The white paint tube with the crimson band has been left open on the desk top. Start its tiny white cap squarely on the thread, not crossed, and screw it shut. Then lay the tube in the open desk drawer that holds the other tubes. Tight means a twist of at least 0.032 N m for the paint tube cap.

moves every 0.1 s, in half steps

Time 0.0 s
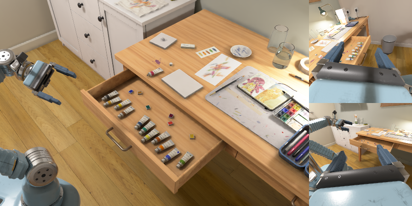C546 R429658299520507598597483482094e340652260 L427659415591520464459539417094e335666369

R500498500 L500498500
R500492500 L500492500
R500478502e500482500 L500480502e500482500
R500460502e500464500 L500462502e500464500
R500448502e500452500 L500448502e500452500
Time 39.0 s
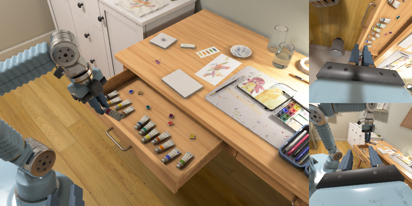C546 R452638314484505599588456517048e382637265 L460659392526596499553486584014e374632367

L515552589481428513500e562492496
L515550589485428515500e568494503
L515550587487428516500e570494511
L515550589487426514500e573496519
L515548589489426514500e575498523
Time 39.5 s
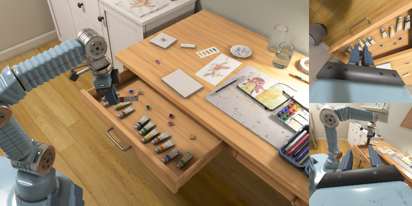C546 R452638314484505599588456517048e382637265 L464673415514599499493502600014e391631369

L515548589491426514500e577500531
L515548585493430514500e573502537
L511552576494436512500e552502550
L510560564496444510500e526500563
L508568548498458508500e508498564
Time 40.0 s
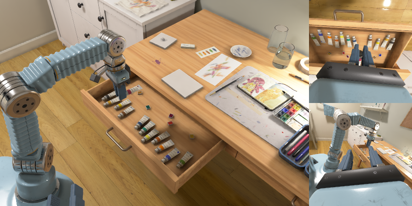C546 R452638315484506599588456517048e382637265 L468687434503600498441504581014e406631381

L505574532500472506500e498498552
L501578516500486502500e492498542
L500572506502494500500
L498558500
L498540498
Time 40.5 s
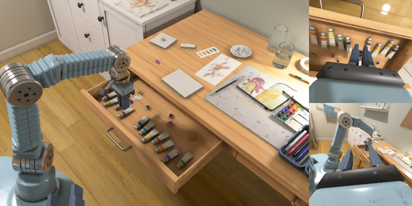C546 R452638314484506599588456517048e382637265 L468705437501600498433502574014e405631390

L498524498
L500510500
L500502500
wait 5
R498498498
hold
hold
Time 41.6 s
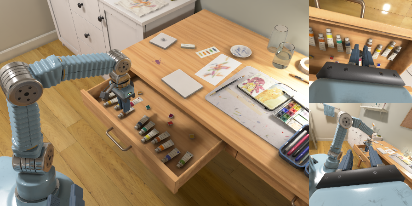C546 R452638314484506599588456517048e382637265 L469708437502600498433502574014e405631391

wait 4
L498506498
L498520498
L500540496
L502554496
L500560496
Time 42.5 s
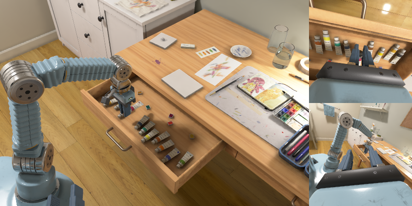C546 R452638314484506599588456517048e382637265 L469715436501600498433502574014e406631394

L498554496e499504538
L498542498e499504534
L500530498
L498518500
L498506500
